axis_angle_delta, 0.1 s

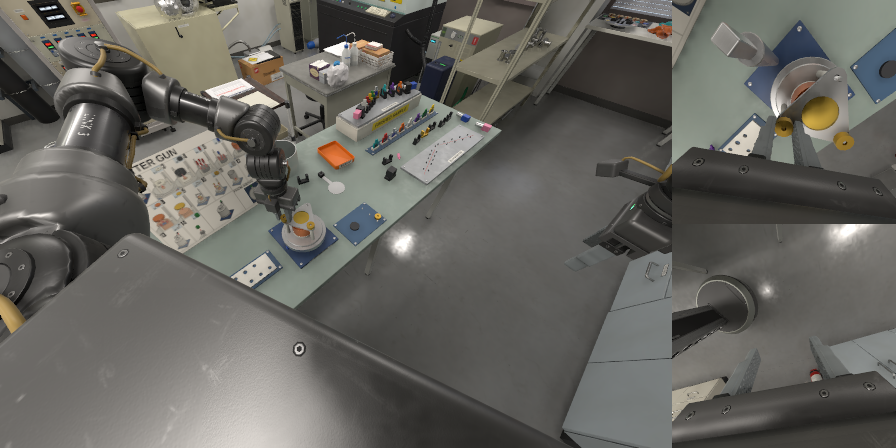R 480 -309 1181, 0 0 -100, 88 -48 0, 69. L 419 343 997, 0 0 -100, 16 -99 0, 24. Base. Camera 116 30 1551, 51 23 -83, 41 -91 0

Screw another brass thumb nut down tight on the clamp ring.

right position: 0.0 0.0 0.0
left position: 0.0 -0.1 0.0; rotation: -0.02 0.00 -1.00 28.2; gripper: 1.2
base: 0.0 0.0 0.0
